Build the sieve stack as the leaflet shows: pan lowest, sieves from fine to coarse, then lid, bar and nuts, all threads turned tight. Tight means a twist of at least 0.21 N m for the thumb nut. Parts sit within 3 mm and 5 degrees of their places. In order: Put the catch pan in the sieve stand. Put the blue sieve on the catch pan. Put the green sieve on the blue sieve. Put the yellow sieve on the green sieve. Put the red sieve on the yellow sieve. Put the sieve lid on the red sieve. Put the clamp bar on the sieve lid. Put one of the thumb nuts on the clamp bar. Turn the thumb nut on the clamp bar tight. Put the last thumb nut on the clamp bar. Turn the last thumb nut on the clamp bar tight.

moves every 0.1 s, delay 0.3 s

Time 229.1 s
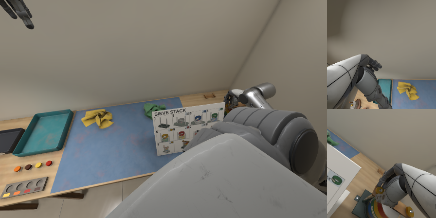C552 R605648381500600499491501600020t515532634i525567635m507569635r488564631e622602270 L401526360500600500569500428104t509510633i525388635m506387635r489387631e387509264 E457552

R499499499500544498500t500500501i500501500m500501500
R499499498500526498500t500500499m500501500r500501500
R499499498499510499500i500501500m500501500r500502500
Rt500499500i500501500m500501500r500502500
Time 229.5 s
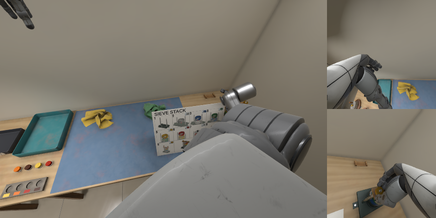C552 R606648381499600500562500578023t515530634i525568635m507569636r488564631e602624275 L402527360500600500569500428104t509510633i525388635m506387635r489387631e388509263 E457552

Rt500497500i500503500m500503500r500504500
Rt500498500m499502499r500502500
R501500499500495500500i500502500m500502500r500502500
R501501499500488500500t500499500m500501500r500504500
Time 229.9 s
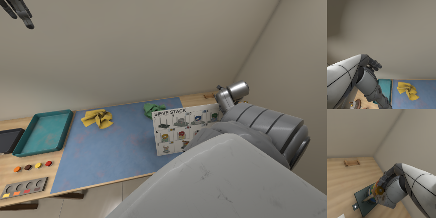C552 R605648381500600500573500568025t515529634i525570635m507572636r488566631e595629280 L402526359500600500569500427104t509510633i525388635m506387635r489387631e387509263 E457552

R502501498500474500500i500501500r500506500
R501499497500461500500i500501500r500505500
R501498497500453501500
R500498498501451501500t500501500i500499500m500498500r500499500
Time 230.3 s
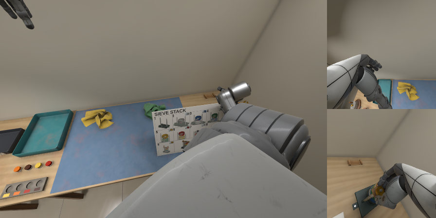C552 R606648381500600499565500576029t515528634i525573635m507574636r488570631e597627279 L402527360500600500569500428104t509510633i525388635m506387635r489387631e388509263 E457552

R501498498501452501500t501504501i500496501m500495500r500496500
R500498499501453502500i499496500m500495500
R500498499501458502500t501504500i499495500m500495500r500496500
R500498499501465502500t501506500i500499500m499500500r500496500
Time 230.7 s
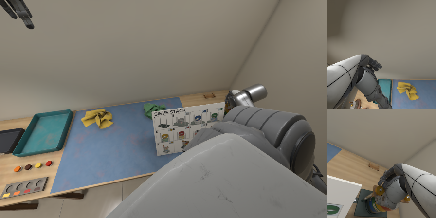C552 R606649381502600499498501600027t515529634i525572636m507572635r488572631e617608269 L402526360500600500569500427104t509510633i525388635m506387635r489387631e387509264 E457552

R500498498501479501500t501513497i499492498m500498499r500494500
Rt502524492i498484495m500495498
R499498498500503501500t504533486i498478492m500491496
R499498498500509501500t503532487i498477492
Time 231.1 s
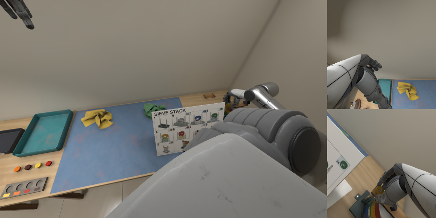C552 R606649381501600500453501588023t515530635i525572636m506569636r488568631e628593272 L401527360500600500569500427104t509510633i525388635m506387635r489387631e387509263 E457552

R499498498500515500500t503532487i497475491m500490496r500498500
R499498498500519500500t503531487m500491497
R499498499500522500500t503532487
R499498499500523499500t503531487
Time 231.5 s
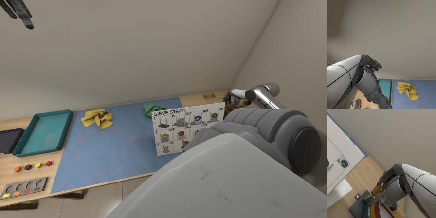C552 R606649380500600500458500591020t516533634i527572636m506568635r488564631e628592271 L401526360500600500569500427104t509510633i525388635m506387635r489387631e387509263 E457552

R499498499500523499500t503531487i497481493m499489496
R500498500500523499500t503531487
R500498500500523500500t503531487
R500498499500523500500t503531487
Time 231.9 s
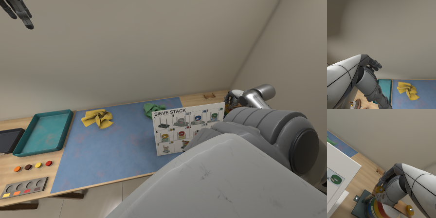C552 R606648380500600500487500599018t516533634i526568636m507569636r488562631e623601268 L401526360500600500569500428104t509510633i525388635m506387635r489387631e387509263 E457552

R500498499500523500500t503532487
R500498500500523499500t503531487m500488495
R501498500500524499500t503531487
R502498499500524499500t503531487
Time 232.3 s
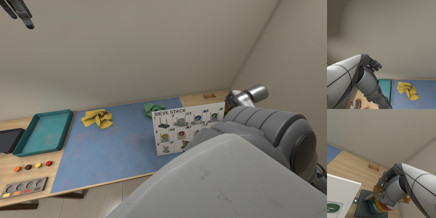C552 R606648380499600500522500598018t516533634i527567635m506569636r488562631e613614269 L401527360500600500569500428104t509510633i525388635m506387635r489387631e387509263 E457552

R503498498500524499500t503531487i496485494m500486494
R503499498500523499500t503531487i496486494
R504499498500524499500t503531487
R505498497499522499500t503530488m499484494
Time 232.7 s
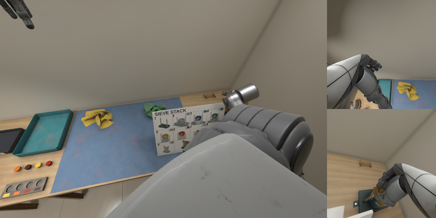C552 R605648381500600500548500588017t516534634i527564635m507571636r488562631e607620272 L402527360500600500569500428104t509510633i525388635m506387635r489387631e388509263 E457552

R505498496499515499500t503529488i497488495m499483493
Rt503529488
Rt503530488
Rt503530488
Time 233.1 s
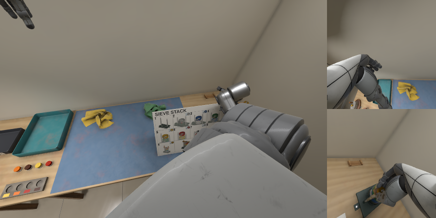C552 R605648381500600500571500570016t516535634i525563634m507571636r488562631e599627278 L402527359500600500569500427104t509510633i525388635m506387635r489387631e388509263 E457552

Rt502523492i498491497m498487495
Rt501508498i499497499m499496499
Rt500499500i500500499m501500500
Ri500500499m501501500r500501500
R504499496500501500500i499500500r500502500
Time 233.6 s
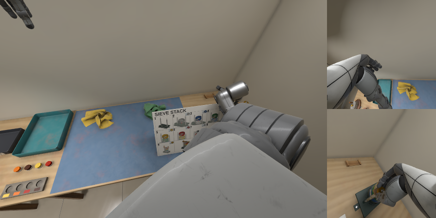C552 R605648381500600500573500568017t516534634i525563635m507571636r488562631e597628280 L402527359500600500569500427104t509510633i525388635m506387635r489387631e388509262 E457552

Rt500501500i499499500m500501500r500502500
Rt500499499i499501500m500503500r500504500
R502499497t499495499i499505499m499506499r500509500
Rt499494499i499508499r500510500
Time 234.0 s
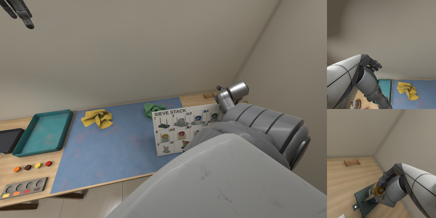C552 R605648381500600500573500568023t515531634i526567635m508572636r488563631e597628280 L402526359500600500569500427104t509510633i525388635m506387635r489387631e388509263 E457552

Rt499495500i499508500m499502499r500509500
Rt500498501i500504501m499499500
Rt500500501
R500499499500499500500t500501500
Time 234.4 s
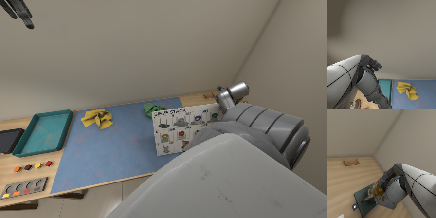C552 R606648380500600500574500568034t514525633i525574634m507578635r488573631e597628280 L402526359500600500569500428104t509510633i525388635m506387635r489387631e387509263 E457552

R500499499500495500500i500499500
R501499498500488500500
R501499498500474500500
R501499498500461500500
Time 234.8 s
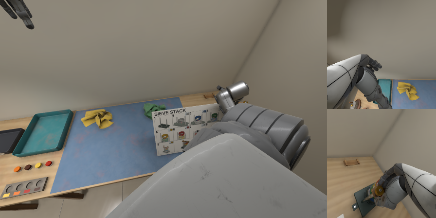C552 R606648381500600500573500569035t514525634i525577635m506576635r488577631e598627279 L402527360500600500569500428104t509510633i525388635m506387635r489387631e388509263 E457552

R501498498500453501500
R501498498501452501500t500501500i500499500m500498500r500499500
R500498498501452501500t501504500i500496500m500495500r500496500
R500498499501453502500i500496500m500495500
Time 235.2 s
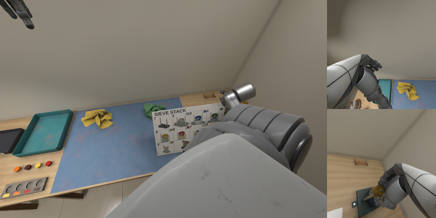C552 R606649381501600499539501592035t514525634i525576635m506576635r488577631e610617271 L402526359500600500569500427104t509510633i525388635m506387635r489387631e388509263 E457552

R500498499500457502500t501504500i500496500m500495500r500496500
R500497499501465502500t501503500i500496500m500495500r500496500
R500497499501479501500t500503500i500496500m500495500r500496500
Rt501503500i500500499m500499500r500496500
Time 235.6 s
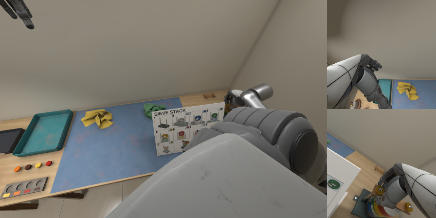C552 R606649381502600499481501598028t515528634i525573635m506572635r488574631e623600270 L401526360500600500569500427104t509510633i525388635m506387635r489387631e387509263 E457552

Rt501510498i499495499m500498499r500495500
R500498498500501501500t502522493i499488496m500494497
R500499498500504501500t503530488i498482494m500490495
R500499499500509500500t503528489
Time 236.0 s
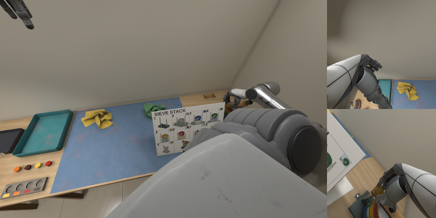C552 R606648381501600500450501587023t515531634i525571635m506568636r488568631e630588273 L401527360500600500569500427104t509510633i525388635m507387635r489387631e387509263 E457552

R499498499500515500500t502522493i498486496m500491497r500498500
R500498499500520500500t501521493
R500499498501522500500t502525491i498485495m499490496e483530492
R499499498501523499500t503528489i497483494m499489496
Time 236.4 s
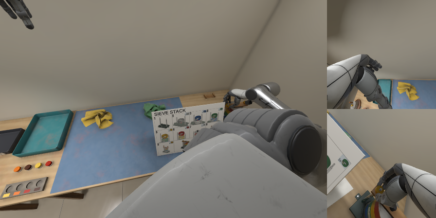C552 R606648381500600500458501591019t516533634i525569635m507568635r488565631e629591271 L401526360500600500569500428104t509510633i525388635m506387635r489387631e387509263 E457552

R499499498500523499500t503530488i497482494
R498499498500523500500t503530488m500492497
R498499498500523500500t503530488
R498499499500523500500t503530488i497481493
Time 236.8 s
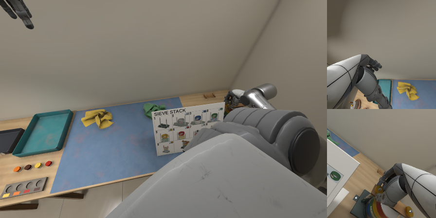C552 R606648381500600500487500599018t516533634i525569635m506566635r488563631e622602268 L401526360500600500569500427104t509510633i525388635m507387635r489387631e387509263 E457552

R499499499500523499500t503529488m500490496
R499499499500523499500t503529488
R499499499500523500500t503530488
R498499500500523500500t503529488
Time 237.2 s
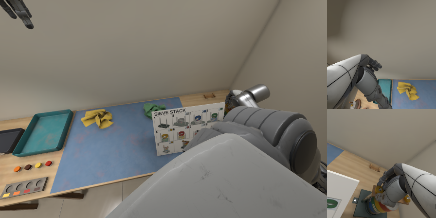C552 R606648380500600500514500599018t516533634i526569635m506567635r488563631e616610269 L401526360500600500569500428104t509510633i525388635m506387635r489387631e387509263 E457552

R498499500500523499500t503530488m499492496
R497499500500523499500t503530488m500493497
R498499500499523500500t503530487m500494497
R499499500499522500500t503530488
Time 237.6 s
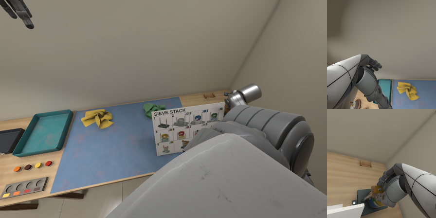C552 R606648380500600500544500590017t516533634i526569635m507565635r488563631e607619272 L401526360500600500569500427104t509510633i525388635m506387635r489387631e387509264 E457552

R500499500500514500500t503530488m500491496
R500499500500506499500t503530488
Rt503530488
Rt503530488m500492497
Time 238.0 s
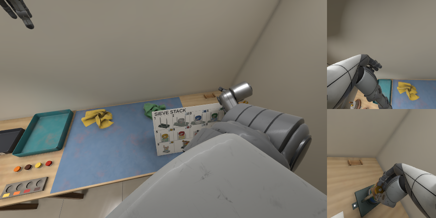C552 R606648380500600500570500572018t516533634i526568635m506566635r488563631e600626278 L401526360500600500569500428104t509510633i525388635m506387635r489387631e388509263 E457552

Rt502523492i497487496m500494498
Rt501508498i499495499m500498499
Rt500499500i500501500m499500500
Rm500501500r500501500
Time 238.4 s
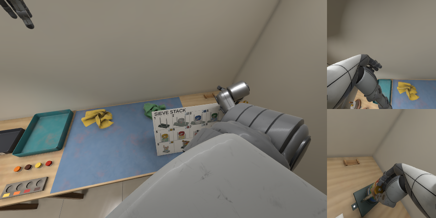C552 R606648380501600500573499568018t516532634i526569635m507566635r488563631e598627280 L402526360500600500569500427104t509510633i525388635m506387635r489387631e388509264 E457552

Ri500501500r500502500
Rt500501500i500501500m500501500r500502500
Rt500499500i500503500m500503500r500504500
Rt500497500i500505500m500507500r500507500
Ri499503500m500507500r500509500
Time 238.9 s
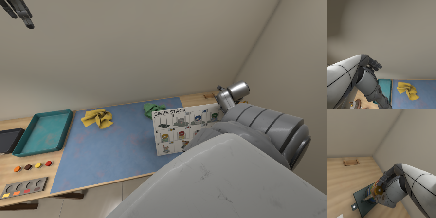C552 R606648380501600500574499568023t515529634i526570635m507567635r488565631e598627280 L402526360500600500569500427104t509510633i525388635m506387635r489387631e388509263 E457552

Rm500504500
R500499498500498500500
R500499498500485500500t500501500
R500499499500469501500
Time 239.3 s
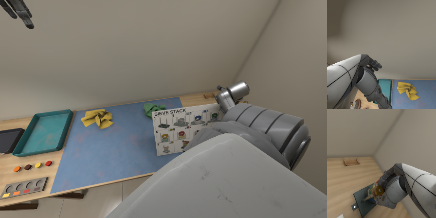C552 R606648381501600500574500568031t515527634i525574635m507574635r488574631e598627280 L402526360500600500569500427104t509510633i525388635m506387635r489387631e388509263 E457552

R501499498500455501500
R501498498500448501500t500502500i500499500m500499500r500499500
R501498498501445501500t501505500i500495500m500496500r500496500
R500498498501445501500m500496500
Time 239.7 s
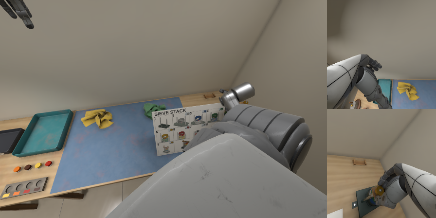C552 R606648381501600499543501590030t515527634i525574635m507574635r488575631e608619273 L402526359500600500569500427104t509510633i525388635m506387635r489387631e388509263 E457552

R500498499501450501500t501504500i500495500m500496500r500496500
R500497499501459502500t500499500i499500500m500496500r500496500
R500497499501476502500t500505499i499495499m500499500r500495500
Rt502518494i499488496m500497498
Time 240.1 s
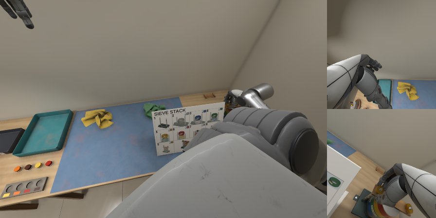C552 R606649381502600499470502595023t515531634i525571636m507570635r488571631e627595271 L401526360500600500569500427104t509510633i525388635m506387635r489387631e387509264 E457552

R500498497500502501500t503530489i498482494m500494497
R500498497500509500500t503532487i498481493m500493497
R500498499500515500500t503527490i498484495r500499500
R500498499500520500500t502523492i498486496
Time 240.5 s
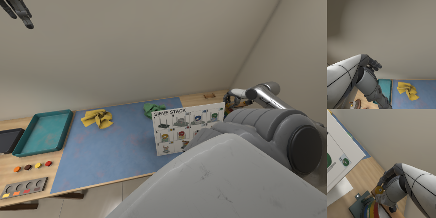C552 R606648380500600500452500588019t516533634i525569635m507568634r488566631e631587273 L401526359500600500569500427104t509510633i525388635m506387635r489387631e387509263 E457552

R500498499501522500500t502525491i497485495
R500498499501523500500t503529489i497483494m499492497
R499499499500523500500t503530488i497482493
R498499499500523500500t503530488
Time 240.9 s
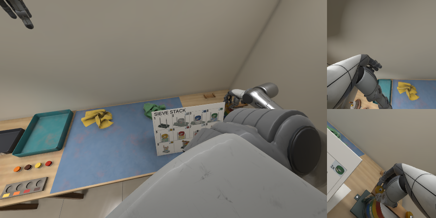C552 R606648380500600499472501596019t516533634i526569636m507569634r488565631e628592270 L401526360500600500569500428104t509510633i525388635m506387635r489387631e387509263 E457552

R498498499500523499500t503530488
R499498499500523499500t503530488i496483494
R500499500500523499500t503530488m500492497
R501499500500523499500t503530488
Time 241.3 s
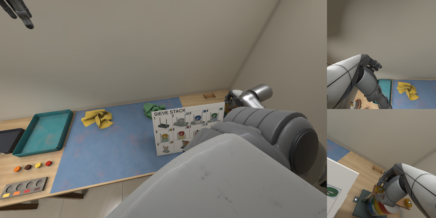C552 R606648380500600500507500600018t516534634i526568635m506568634r488565631e619606268 L401526360500600500569500428104t509510633i525388635m506387635r489387631e387509263 E457552

R501499499500523499500t503530488
R503499499500523499500t503530488i497485495m500490496
R504499499500523499500t503530488m500489496
R504499498500523500500t503530488
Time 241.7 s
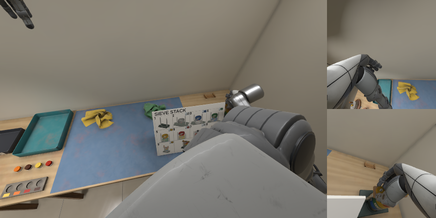C552 R605648381500600500534500594018t516533634i525567635m506570635r488565631e613613270 L402526360500600500569500428104t509510633i525388635m506387635r489387631e388509264 E457552

R503499498500523500500t503530488
R502499499499522499500t503530487
R502499499499515499500t503530487
Rt503531487
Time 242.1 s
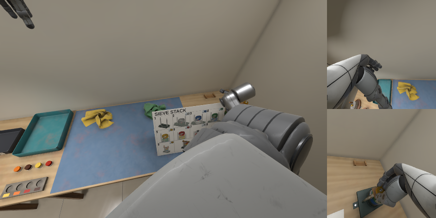C552 R606648381499600501564500577019t516533634i526568635m506569635r488565631e603623276 L402526360500600500569500427104t509510633i525388635m506387635r489387631e388509263 E457552

Rt503531488
Rt503530488
Rt502523492i498489496m500492497
Rt500508498i499496499m500497499
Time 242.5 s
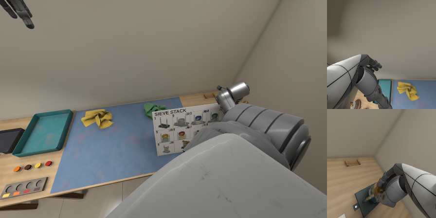C552 R606648381500600500573500568018t516533634i525566635m506570635r488565631e600626279 L402527360500600500569500428104t509510633i525388635m506387635r489387631e388509263 E457552

Rt500499500i500501500m500501500
Rr500501500
Ri500501500m500501500r500502500
Rt500501500m500501500r500502500
Rt500499499i500502499m500503500r500504500
